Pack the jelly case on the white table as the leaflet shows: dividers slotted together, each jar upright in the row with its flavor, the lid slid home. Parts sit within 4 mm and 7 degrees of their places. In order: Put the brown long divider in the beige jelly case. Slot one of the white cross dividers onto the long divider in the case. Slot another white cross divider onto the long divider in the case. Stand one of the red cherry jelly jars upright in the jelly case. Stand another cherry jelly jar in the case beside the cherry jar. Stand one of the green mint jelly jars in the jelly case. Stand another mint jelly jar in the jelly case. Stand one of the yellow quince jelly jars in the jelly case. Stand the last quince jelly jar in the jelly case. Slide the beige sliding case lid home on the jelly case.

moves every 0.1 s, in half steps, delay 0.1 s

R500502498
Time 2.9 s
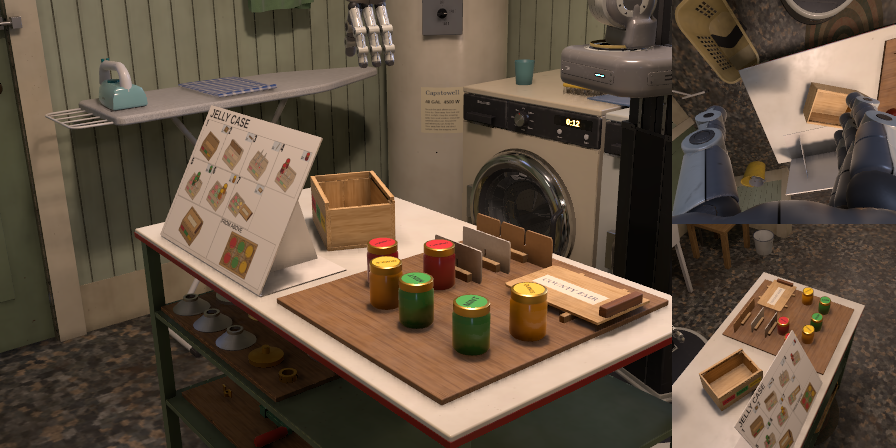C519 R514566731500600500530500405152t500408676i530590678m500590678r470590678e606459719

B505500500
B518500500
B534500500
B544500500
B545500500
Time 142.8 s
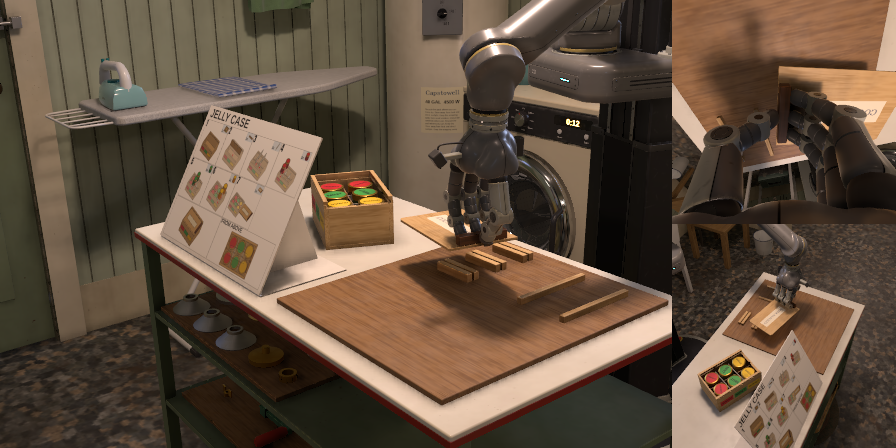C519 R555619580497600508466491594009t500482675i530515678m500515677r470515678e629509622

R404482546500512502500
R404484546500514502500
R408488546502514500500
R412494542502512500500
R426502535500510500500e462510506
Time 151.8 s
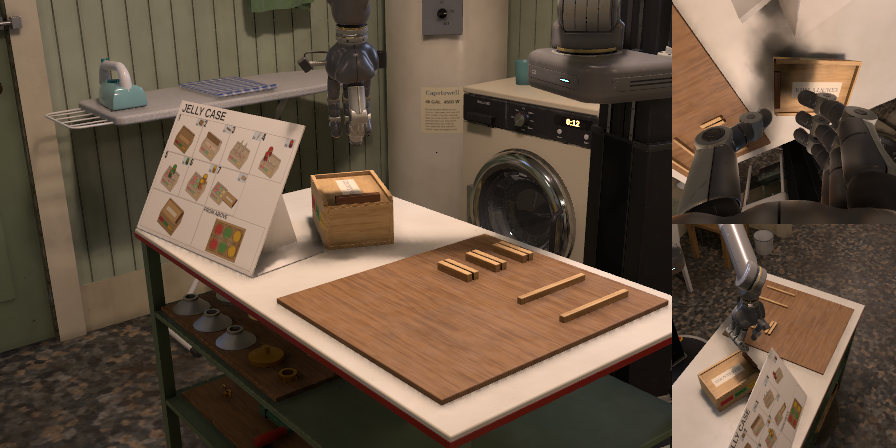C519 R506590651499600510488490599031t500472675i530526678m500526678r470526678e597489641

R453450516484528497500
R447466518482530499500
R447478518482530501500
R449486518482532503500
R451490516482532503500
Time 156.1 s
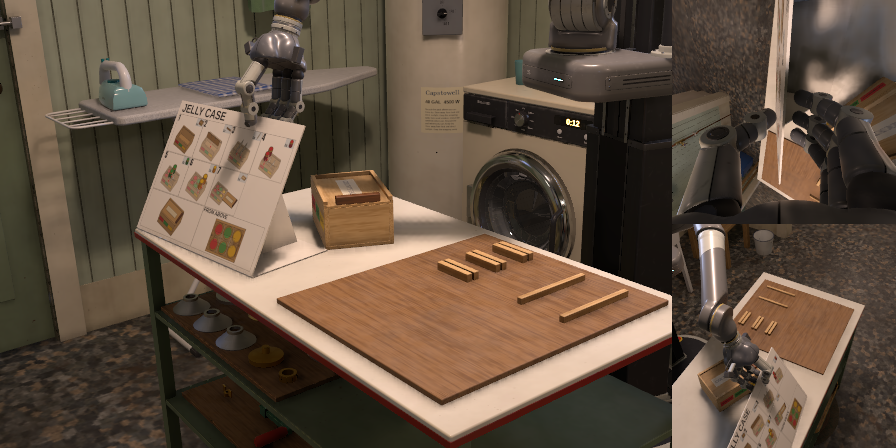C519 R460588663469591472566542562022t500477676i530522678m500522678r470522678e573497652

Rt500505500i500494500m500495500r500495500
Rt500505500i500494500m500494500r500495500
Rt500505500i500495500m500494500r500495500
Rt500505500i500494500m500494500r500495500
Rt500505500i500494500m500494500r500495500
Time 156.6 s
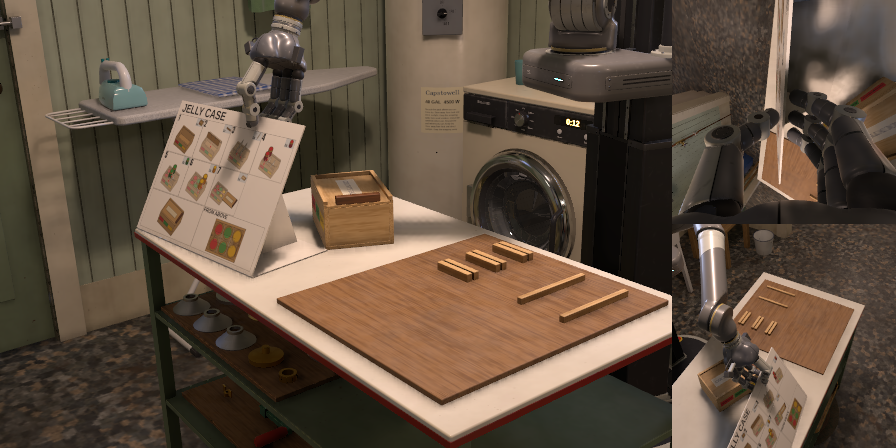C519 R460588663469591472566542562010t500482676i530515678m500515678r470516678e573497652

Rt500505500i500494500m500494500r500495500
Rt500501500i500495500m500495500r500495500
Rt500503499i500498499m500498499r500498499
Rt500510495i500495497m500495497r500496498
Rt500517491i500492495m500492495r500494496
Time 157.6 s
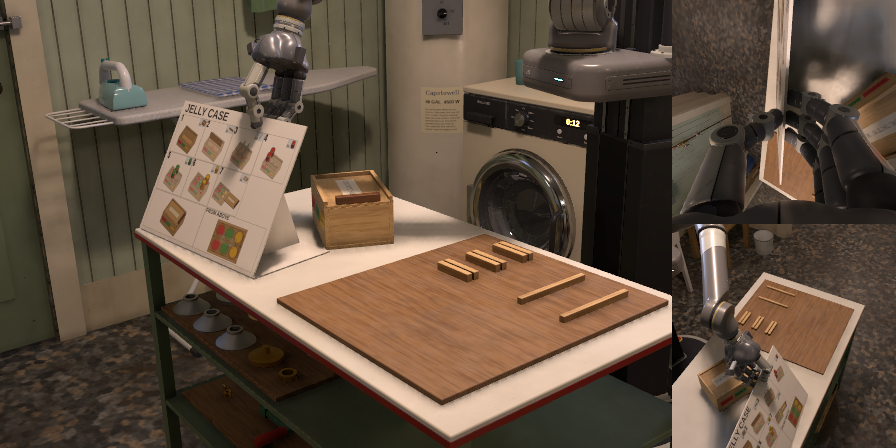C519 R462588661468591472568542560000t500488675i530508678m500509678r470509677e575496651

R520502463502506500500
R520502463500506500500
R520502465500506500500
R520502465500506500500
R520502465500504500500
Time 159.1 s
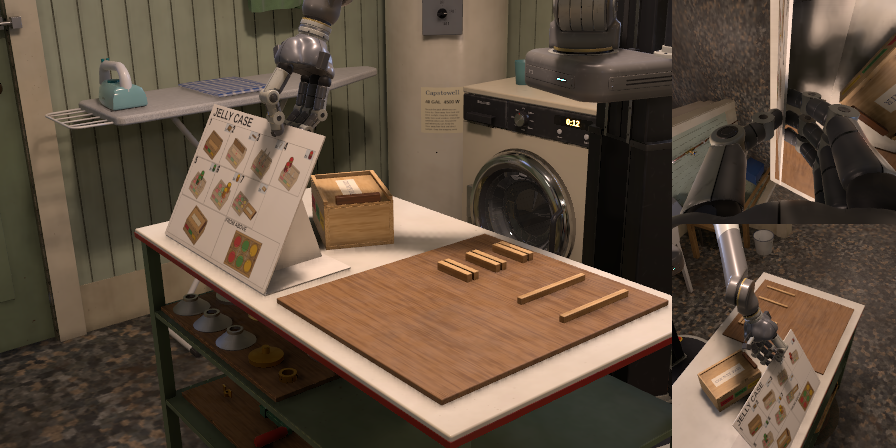C519 R473587641465591476574542553000t500488675i530508678m500509678r470509677e590498638

R496504500
hold
hold
hold
hold
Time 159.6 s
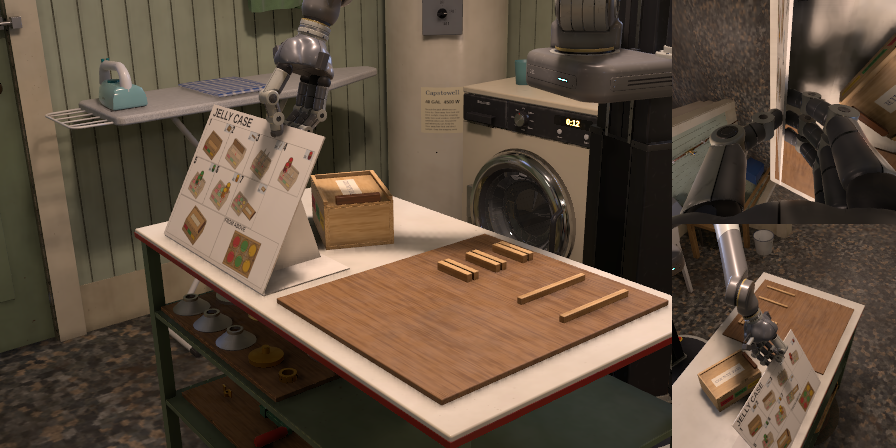C519 R473587641466591476574542552000t500488675i530508678m500509678r470509677e589498639

R494502498
hold
hold
R500502496
hold
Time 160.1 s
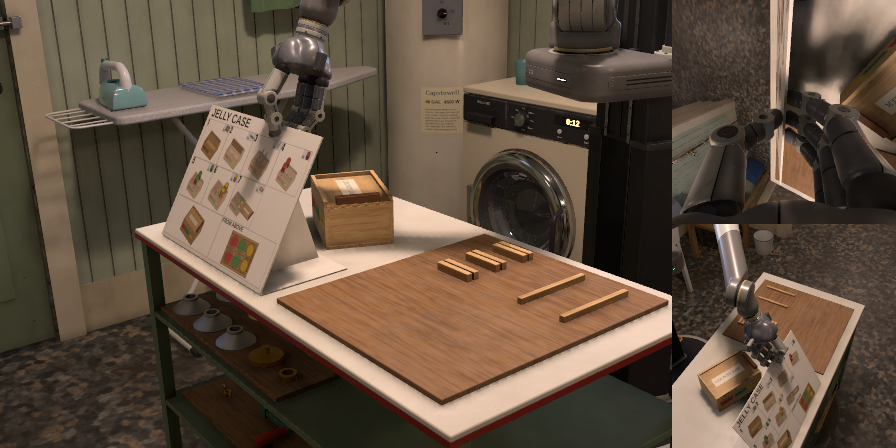C519 R472588641466591476574542552000t500488675i530508678m500509678r470509677e589498639

Rt500513494i500492496m500493497r500494497
Rt500504498i500497499m500498499r500498499
Rt500499500i500501500m500501500r500501500
Rt500498500i500502500m500502500r500502500
Rt500497500i500503500m500503500r500503500
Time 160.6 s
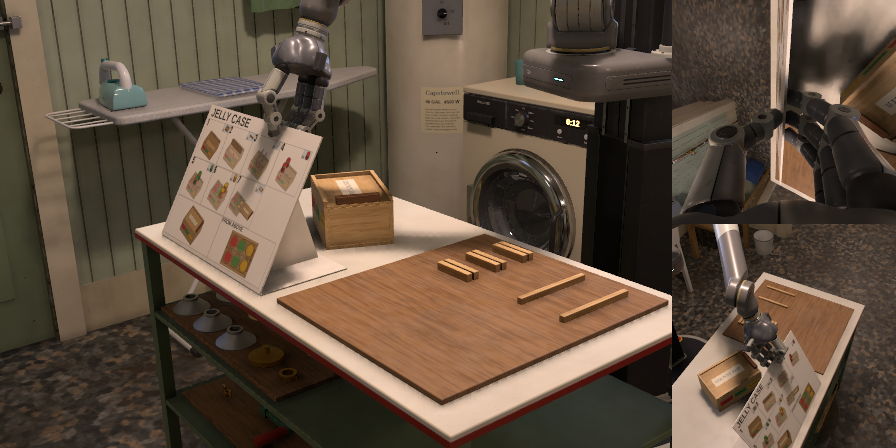C519 R472588641466591476574542552000t500486675i530510678m500510678r470510678e590498638

Rt500496500i500504500m500504500r500504500
Rt500487500i500514500m500513500r500513500
Rt500486500i500516500m500516500r500516500
Rt500488500i500514500
hold
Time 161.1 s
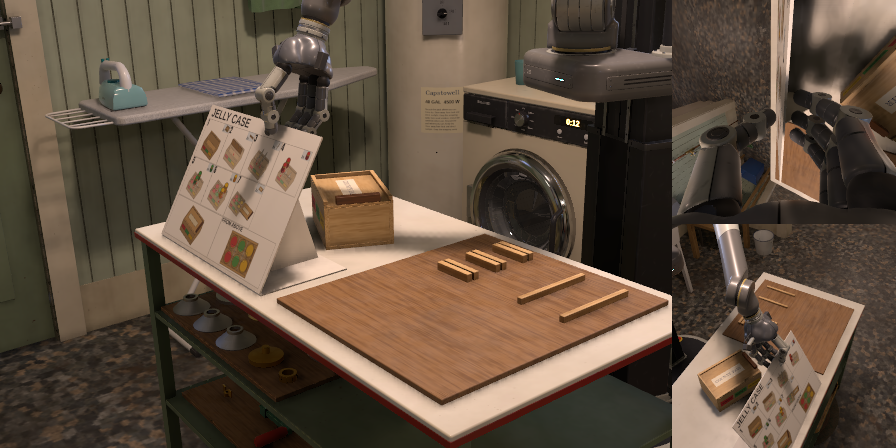C519 R473587641465591476574542553025t500475676i530523678m500523678r470523678e591498638

hold
hold
R496504500
R500496502
R504486506
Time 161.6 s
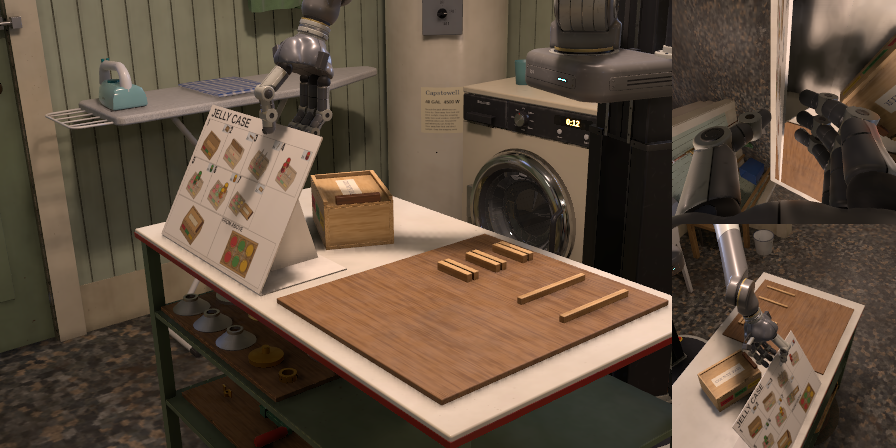C519 R473587641465591476574542553034t500470676i530528678m500528678r470528678e589498639

R513468513e520470507
R521452517e530460509
R525440517
R527442515
R523452513
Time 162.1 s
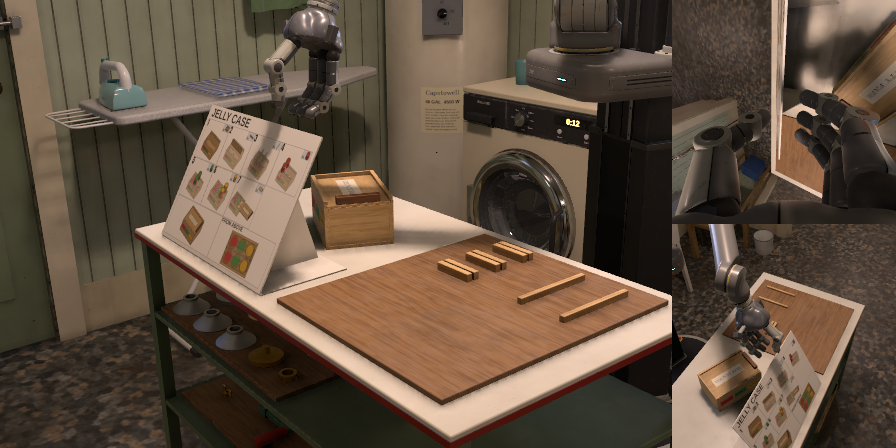C519 R478574646465590476574543552034t500470676i530528678m500528678r470528678e595491640

R518462509
R512476505
R506488502
R500496498
hold
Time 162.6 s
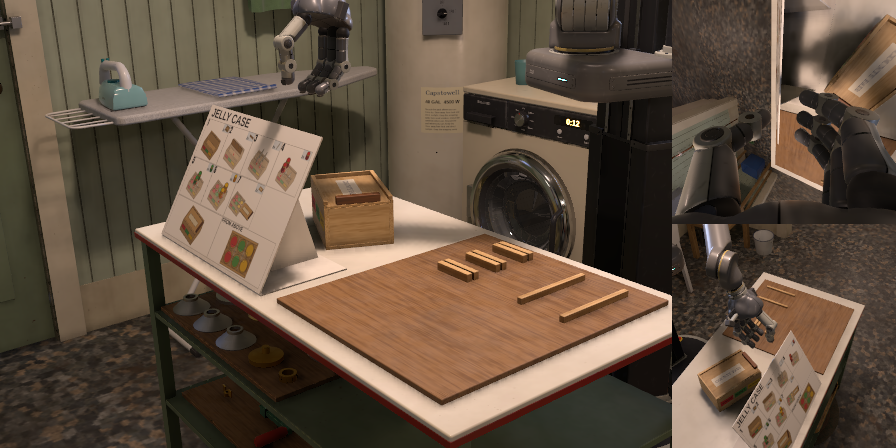C519 R483566648465591476574542552034t500470676i530528678m500528678r470528678e600484643

hold
hold
hold
hold
hold
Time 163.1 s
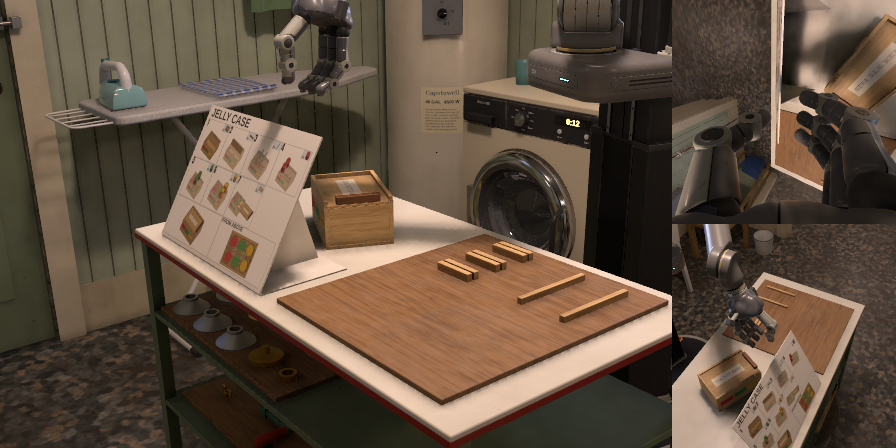C519 R483566648465591476574542553034t500470676i530528678m500528678r470528678e599484643

R494506500
hold
hold
R498502498
hold
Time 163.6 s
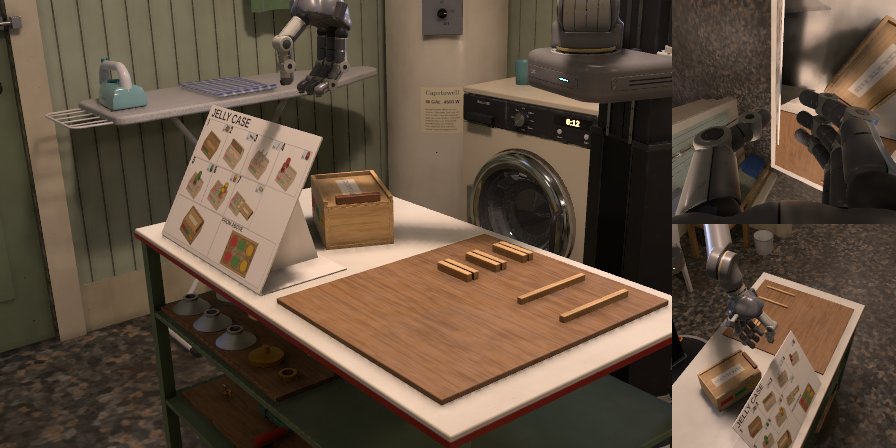C519 R482566649466591476574542552034t500470676i530528678m500528678r470528678e599484644

hold
hold
hold
hold
hold
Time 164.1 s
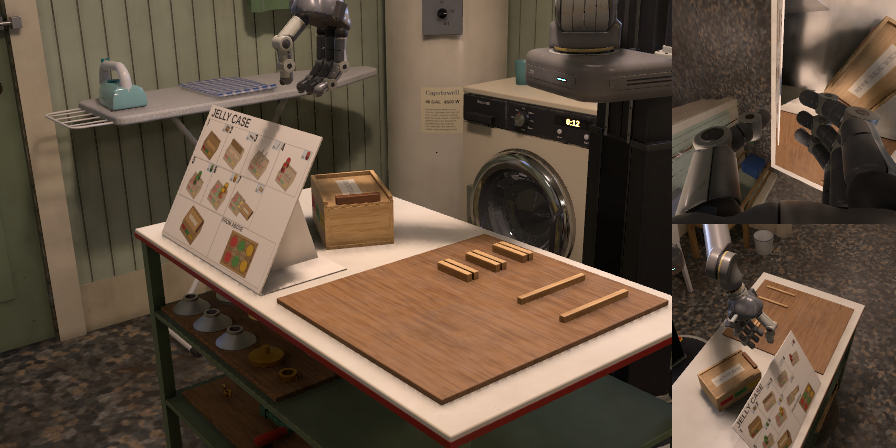C519 R482566649466591476574542552034t500470676i530528678m500528678r470528678e600484643

hold
hold
hold
hold
hold
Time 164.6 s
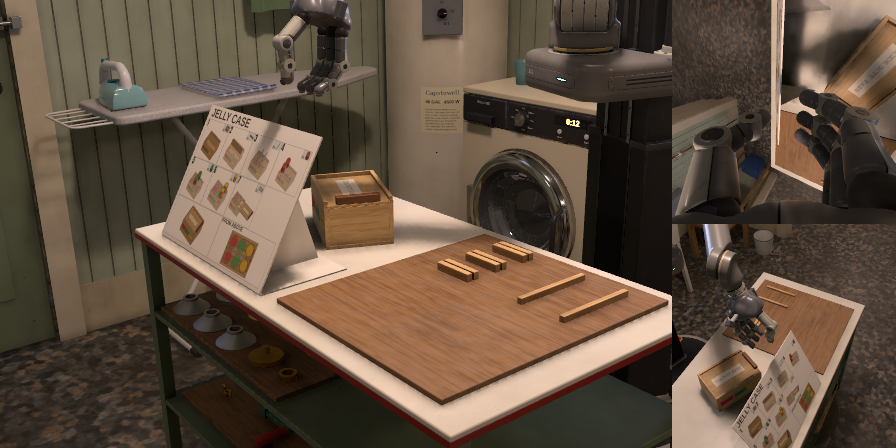C519 R482566648465591476574542553034t500470676i530528678m500528678r470528678e600484643

hold
hold
hold
hold
hold
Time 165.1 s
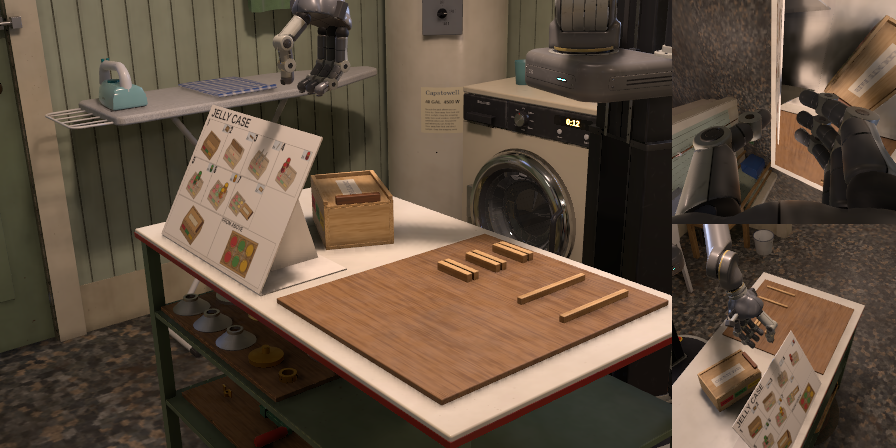C519 R482566648465591476574542553034t500470676i530528678m500528678r470528678e600484643

done
